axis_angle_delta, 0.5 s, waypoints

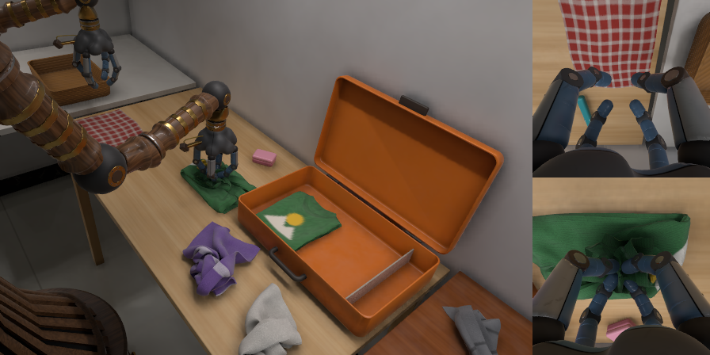R 673 -31 29, 0 0 -100, 70 71 0, 13, tips 0 -17 173, 15 -1 172, 0 15 172, -14 -2 172. L 506 464 190, 0 0 -100, -72 70 0, 50, tips 0 35 179, 35 0 179, 0 -34 179, -34 0 179. Base. Camera 101 -931 850, 52 59 -61, 79 -61 8

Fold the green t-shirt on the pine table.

right position: -0.1 0.0 -0.4; rotation: 0.90 0.44 0.00 0.8; gripper: 0.0; thumb: 0.0 0.9 -0.4; index: -1.4 0.1 -0.7; middle: 0.0 -1.4 -0.7; ring: 1.3 0.2 -0.7
left position: 0.0 0.1 0.0; rotation: -0.02 -1.00 -0.09 0.3; gripper: 5.0; thumb: 0.0 0.0 0.0; index: 0.0 0.0 0.0; middle: 0.0 0.0 0.1; ring: 0.0 0.0 0.0
base: 0.0 0.0 0.0
